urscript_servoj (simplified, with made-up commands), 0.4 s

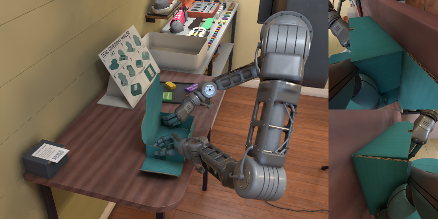R joints -8 30 -34 99 44 -18 -96, 455 -111 871, 81 -1 -59, -2 100 -5, 11, tips 16 30 124, 21 57 125, 4 56 125, -13 54 122. L joints -1 39 -55 102 -56 -21 11, 427 106 876, 87 15 -46, -14 99 5, 0, tips 11 -39 124, 20 -52 125, 4 -52 124, -13 -52 122. Torso joints 611. Base. Camera 71 1099 1741, 26 -80 -54, -95 -30 -2
right: servoj([-0.1324, 0.5216, -0.5883, 1.7354, 0.7734, -0.3109, -1.6714])
right: rq_move(226)
right: set_thumb([0.016, 0.030, 0.124])
right: set_index([0.021, 0.057, 0.125])
right: set_middle([0.004, 0.056, 0.125])
right: set_ring([-0.013, 0.054, 0.122])
left: servoj([-0.0226, 0.6750, -0.9627, 1.7816, -0.9787, -0.3745, 0.1880])
left: rq_move(255)
left: set_thumb([0.011, -0.039, 0.124])
left: set_index([0.020, -0.052, 0.125])
left: set_middle([0.004, -0.052, 0.124])
left: set_ring([-0.013, -0.052, 0.122])
set_torso([0.611])
set_base([0.000, 0.000, 0.0000])

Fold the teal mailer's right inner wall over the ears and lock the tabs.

right: servoj([-0.1338, 0.5489, -0.6081, 1.7506, 0.7639, -0.2946, -1.6957])
right: rq_move(168)
right: set_thumb([0.015, 0.020, 0.124])
right: set_index([0.021, 0.070, 0.125])
right: set_middle([0.004, 0.069, 0.125])
right: set_ring([-0.012, 0.065, 0.121])
left: servoj([-0.0384, 0.6611, -0.9379, 1.7557, -1.0394, -0.3489, 0.2240])
left: set_thumb([0.018, -0.063, 0.114])
left: set_index([0.020, -0.039, 0.120])
left: set_middle([0.004, -0.048, 0.122])
left: set_ring([-0.012, -0.048, 0.120])
